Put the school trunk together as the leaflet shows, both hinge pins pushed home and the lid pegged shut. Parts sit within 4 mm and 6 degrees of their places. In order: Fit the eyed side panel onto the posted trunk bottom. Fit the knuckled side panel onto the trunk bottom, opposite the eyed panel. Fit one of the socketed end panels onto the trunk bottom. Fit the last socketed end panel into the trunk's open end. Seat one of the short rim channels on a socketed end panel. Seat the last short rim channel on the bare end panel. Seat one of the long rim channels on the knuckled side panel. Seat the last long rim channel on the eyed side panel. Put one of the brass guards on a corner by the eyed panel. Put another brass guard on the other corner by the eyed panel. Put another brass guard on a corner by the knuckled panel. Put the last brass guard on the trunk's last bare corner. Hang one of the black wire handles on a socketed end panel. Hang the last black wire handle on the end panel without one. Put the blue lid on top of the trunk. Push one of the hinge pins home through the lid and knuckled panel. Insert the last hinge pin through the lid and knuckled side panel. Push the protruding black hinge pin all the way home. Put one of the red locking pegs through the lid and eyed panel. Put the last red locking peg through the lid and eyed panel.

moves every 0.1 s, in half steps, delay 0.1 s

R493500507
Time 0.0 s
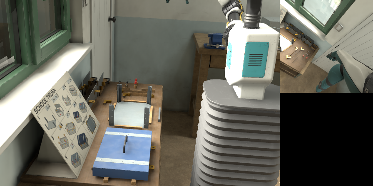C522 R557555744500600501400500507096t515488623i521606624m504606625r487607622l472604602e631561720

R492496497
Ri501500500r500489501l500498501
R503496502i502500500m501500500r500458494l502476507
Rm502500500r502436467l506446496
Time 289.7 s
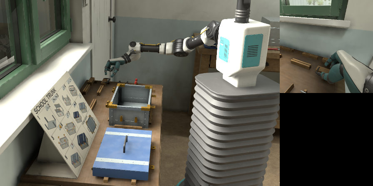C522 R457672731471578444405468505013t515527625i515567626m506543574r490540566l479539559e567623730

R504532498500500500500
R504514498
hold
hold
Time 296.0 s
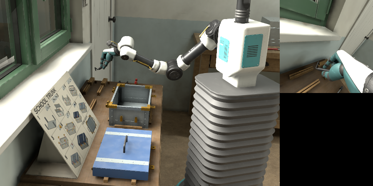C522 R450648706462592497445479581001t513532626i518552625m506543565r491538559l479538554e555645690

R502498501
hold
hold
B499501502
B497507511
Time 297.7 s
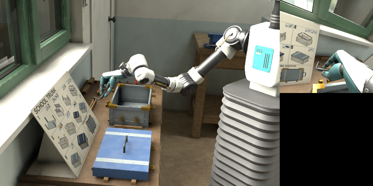C522 R464648596467592481415479548001t513532626i518552625m506543565r491538559l479538554e565645628

hold
hold
hold
hold
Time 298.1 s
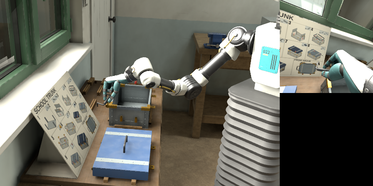C522 R467649586468592479413479544001t513532626i518552625m506543565r491538559l479538554e567645622

hold
hold
hold
hold
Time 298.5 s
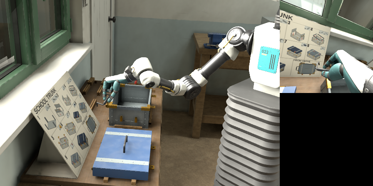C522 R468649585467592479413479544001t513532626i518552625m506543565r491538559l479538554e567645622

hold
hold
hold
R511496493500510500500
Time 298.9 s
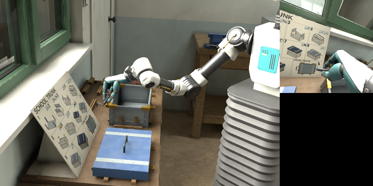C522 R467649586468592479413479544001t513532626i518552625m506543565r491538559l479538554e567645622

R518498486499522502500
R526500476499534502500
R529500476501540503500
R533500473498542503500
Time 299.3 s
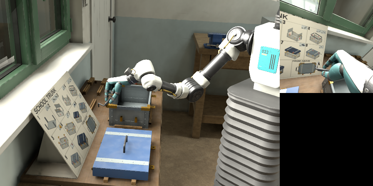C522 R470649583464592484421479557001t513532626i518552625m506543565r491538559l479538554e569646616

R535500475498542503500
R535502475497542505500
R534502476497542505500
R534504476496542507500
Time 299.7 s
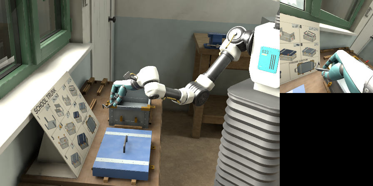C522 R476650578458591493441478577001t513532626i518552625m506543565r491538559l479538554e573645603

R534506476496542507500
R535512482497540508500
R533516488496540510500
R536520494495540511500
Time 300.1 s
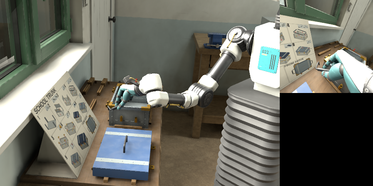C522 R483653575453588504468478592001t513532626i518552625m506543565r491538559l479538554e576642592

R536522499494540513500
R537524504494540513500
R535526508494538513500
R532524513496534514500
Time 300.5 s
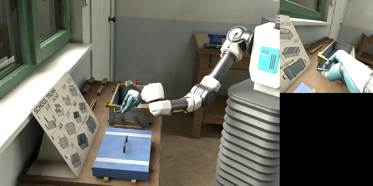C522 R488657575448585513492480598001t513532626i518552625m506543565r491538559l479538554e578642589

R527522514497530512500
R522514514498522511500
R517510511499516506500
R512504507500508504500
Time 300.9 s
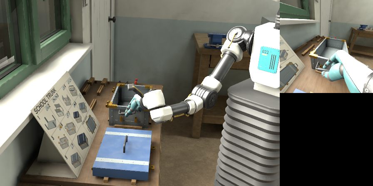C522 R493661578445581521511482598001t513532626i518552625m506543565r491538559l479538554e580642588

R505500503499504502500
hold
R503496499
hold
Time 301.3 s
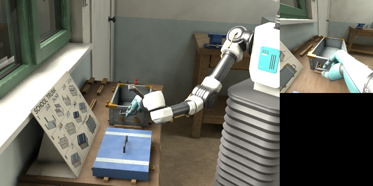C522 R493662579445580522514483597001t513532626i518552625m506543565r491538559l479538554e580643588

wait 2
R504498500498502499500
R504502500498504496500
R503504499498506496500
R503506499497506498500
R503506499
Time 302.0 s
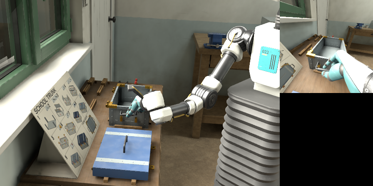C522 R494663579447582523517484597001t513532626i518552625m506543565r491538559l479538554e579642587

R503504502498502499500
R503502502
R504500505
R504500505
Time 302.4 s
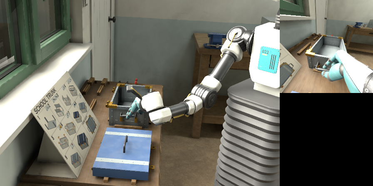C522 R494665579448582523518484597001t513532626i518552625m506543565r491538559l479538554e579642588

R503500507
R502500501
R503502499
R502502497
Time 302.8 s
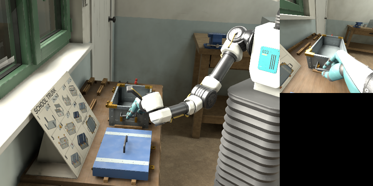C522 R494666580448582523518484597001t512531626i518552625m506543565r491538559l479538554e579642588

R503504499
Rl500499500
hold
hold
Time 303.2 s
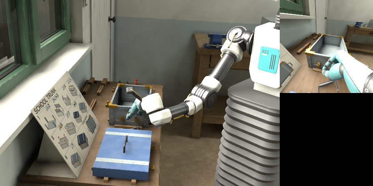C522 R494667579448582523518484597000t514536625i519545623m506543565r491538559l479538554e579642588

hold
hold
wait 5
R499472506503490495500t501496500i498509502m500500506r499502507l500501504
R495448511506480490500t501484500i497529503
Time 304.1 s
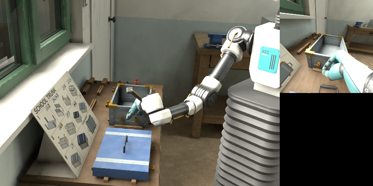C522 R494667579448582523517484597000t514536625i519545623m506543565r491538559l479538554e579642588

R494434513510472485500t501472500i497535503m500500506
R496442510511468483500t500464500i498543501l500500502
R498456503510464480500t500475499m500500502
R501472498510464480500i500521498m500500502l500500501
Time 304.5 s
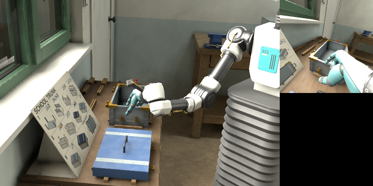C522 R493656581453586518497478597045t514505625i515587627m506543572r490540565l479538558e579644591

R503484492507464481500i500505499l500501501
R505492489507462481500
R506498487507462481500i500499500
R506502487506462483500
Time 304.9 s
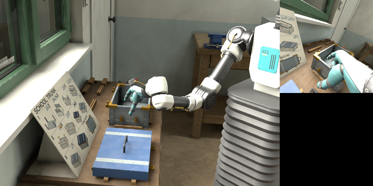C522 R493654580461591512470475592058t514497624i515598625m506543574r490540566l478539560e580646593

R507506485504462482500
R507508485503462483500
R508510484505462484500
R508512484505462484500
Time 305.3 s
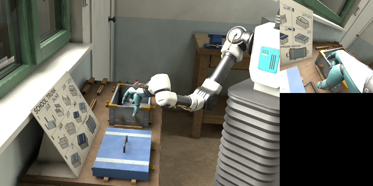C522 R494656577470595506445478581058t514497624i515597625m506543574r490540566l478539560e582648595

R507510481504460486500
R508512484502460485500
R508512484501460487500
R508512484501460487500
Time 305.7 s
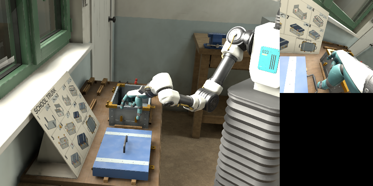C522 R495659573479598502424482563058t514497624i515597625m506543574r490540566l478539560e584651597

R510514485500460488500
R508514484500460488500
R510514485500458488500
R509514482500458488500
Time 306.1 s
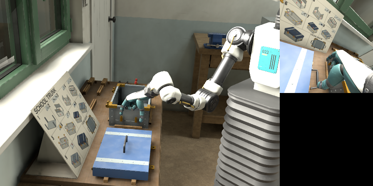C522 R497663570487599498409489540058t514497624i515597625m506543574r490540566l478539560e585653601

R511514483499460490500
R509514482496460491500
R510512485496464491500
R508508486497468493500
